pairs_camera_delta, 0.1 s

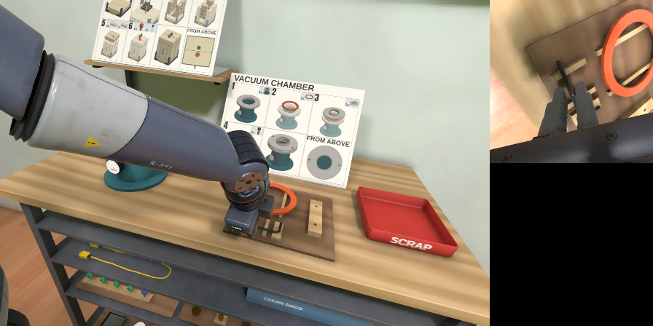R 19 125 535, 12 57 81, 34 -80 50, 13. Base. Camera 405, 8 -87 -48

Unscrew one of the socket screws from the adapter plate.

position x=-8 y=-20 z=-21 rotation rx=+2.2 ry=+8.0 rz=+11.1 | base forward=+0 left=+0 turn_left=+0.0
